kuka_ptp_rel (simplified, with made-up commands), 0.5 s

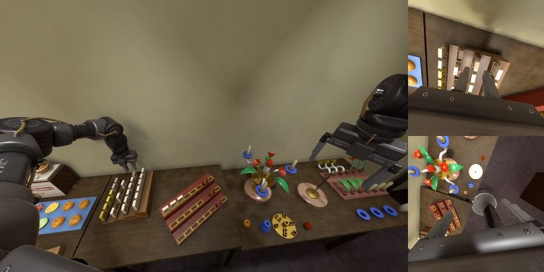R joints 143 37 -128 118 -68 34 -159, 450 -290 467, 0 0 -100, -59 -80 0, 110. L joints 90 56 -117 76 -63 7 133, 515 530 151, 0 -1 -100, 36 -93 0, 31. Torso joints 916. Camera 134 19 774, 76 17 -62, 22 -97 0

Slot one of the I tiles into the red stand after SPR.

R: PTP_REL {A1 0.07, A2 0.08, A3 0.02, A4 0.14, A5 -0.01, A6 -0.02, A7 0.07}
L: PTP_REL {A1 -6.69, A2 -2.75, A3 0.30, A4 -5.02, A5 5.20, A6 -0.55, A7 -1.53}
